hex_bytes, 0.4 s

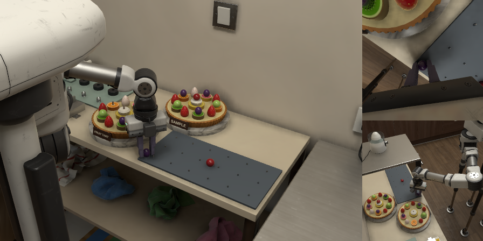R -84 703 999, 0 100 0, 93 0 37, 22. Base. Camera 729, 1 51 86, 100 -3 0

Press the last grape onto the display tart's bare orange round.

83C7FF689800800800E80800800800
